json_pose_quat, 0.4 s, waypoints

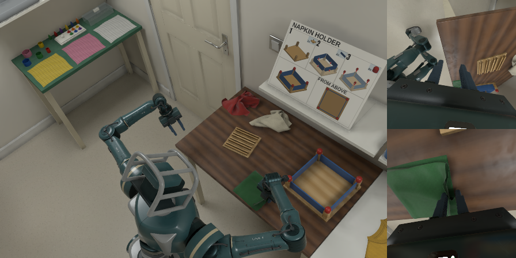R 459 -166 783, 0 11 -99, 0 -99 -11, 20. L 400 386 902, 6 -42 -91, 93 -30 20, 40. Base. Camera -169 -654 2369, 33 53 -78, 73 -67 -14
{"right": {"position": [0.459, -0.166, 0.783], "rotation": [0.057, -0.998, 0.001, 0.002], "gripper": 0.020}, "left": {"position": [0.400, 0.386, 0.902], "rotation": [0.193, 0.801, 0.559, -0.096], "gripper": 0.040}, "base": [0.000, 0.000, 0.000]}

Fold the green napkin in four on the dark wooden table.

{"right": {"position": [0.459, -0.184, 0.784], "rotation": [0.031, -1.000, 0.001, 0.000], "gripper": 0.029}}
